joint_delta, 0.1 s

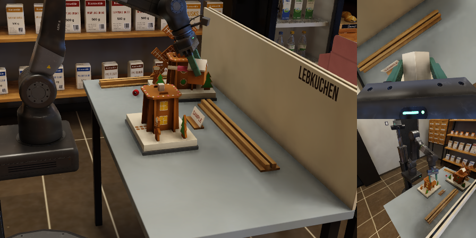R joints 1 21 89 -17 48 39, 582 -119 270, 38 -22 -90, -50 -86 0, 57. Torso joints 426. Base. Camera -9 -1570 775, 31 86 -40, 95 -32 4

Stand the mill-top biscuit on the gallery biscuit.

R493455536547490387498 B500500500
